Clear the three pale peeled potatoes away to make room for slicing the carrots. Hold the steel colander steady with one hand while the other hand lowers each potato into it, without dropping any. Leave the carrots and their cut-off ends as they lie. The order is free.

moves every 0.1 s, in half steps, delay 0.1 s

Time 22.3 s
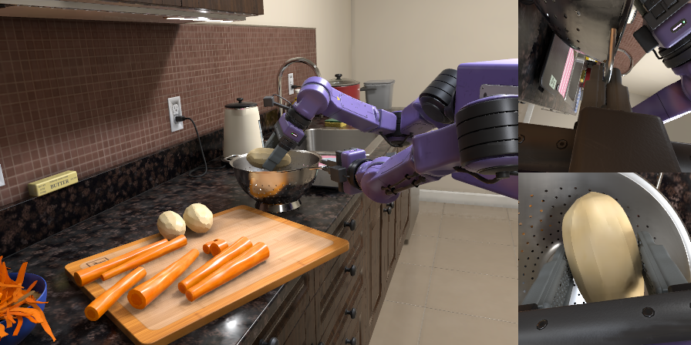C515 R498579537439578513492477597065e602565567 L536572513460506592494400504006e573533388

R503566499
R501546498
R501528498
R501512498
hold
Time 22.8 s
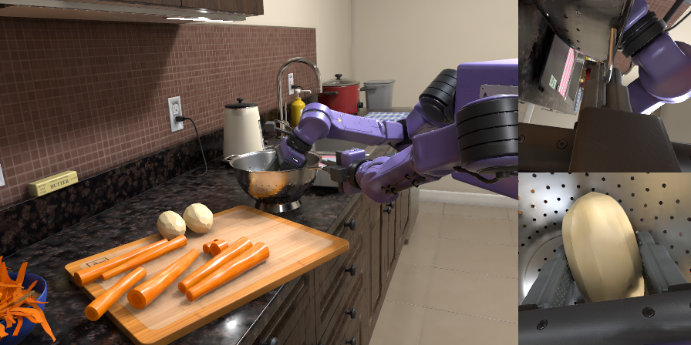C515 R498591536438578514492477597065e605568566 L536572513461506592494400504006e573533389

hold
hold
R500506500498500499511
hold
L501498498500500500505
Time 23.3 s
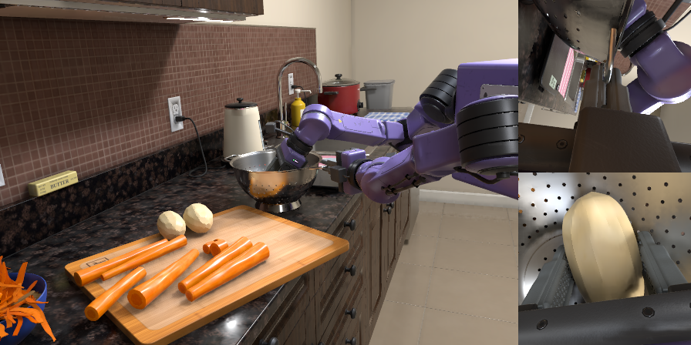C515 R499591536439578513492477597075e605568566 L536572513461506592494400504006e573533389

hold
R501494503
R506478501
R513456500500500500500
R520434497e495490506
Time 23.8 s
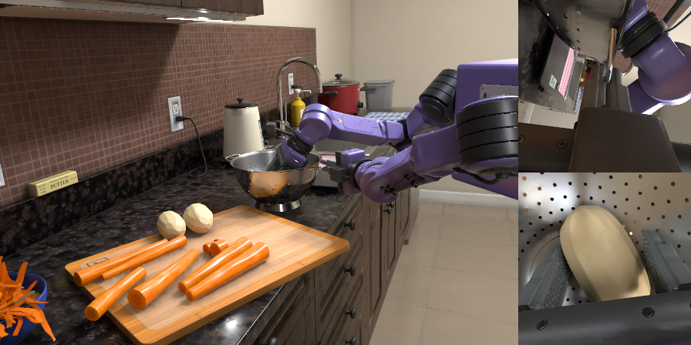C515 R499589536439578513492477597076e605567566 L536572513461506592493400504006e573533388

R521414495
R516400490500502500500
R505398485497508501500
R491406473496518503500
R476420463495528504500
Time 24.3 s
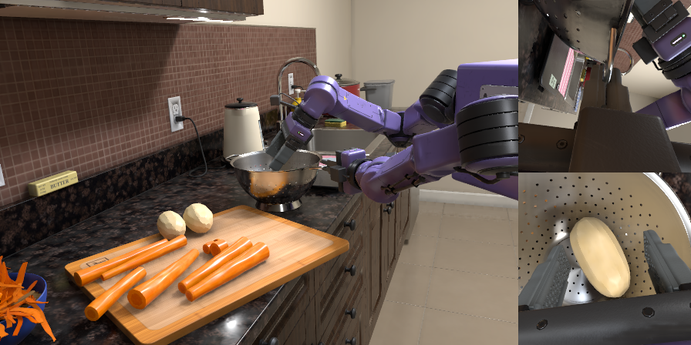C515 R502569534439578514495478597076e597560569 L536572513461506592494400504006e573533388

R462436451495536506500
R453450442492540507500
R449462438491542509500
R448472435491542509500
R448480435492542507500
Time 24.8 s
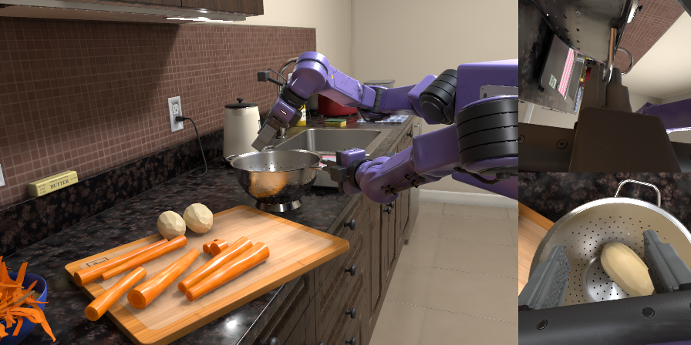C515 R493557523441576528525484596076e575535568 L536572513461506592494400503006e573533388

R447490433492542507500
R446498430492540507500
R446508430491540509500
R446516430491540509500
R448524431491540509500
